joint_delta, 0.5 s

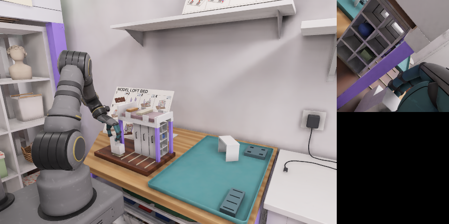R joints -31 31 15 96 -35 93 149, 381 162 95, -1 -16 -99, -4 -99 16, 25, tips 12 19 104, 20 56 106, 5 57 105. Torso joints 490. Base. Camera -193 -509 438, 80 54 -26, 55 -83 -2

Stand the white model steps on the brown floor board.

R506510499492511501494485t500503500i500498500m500500499 B500500500
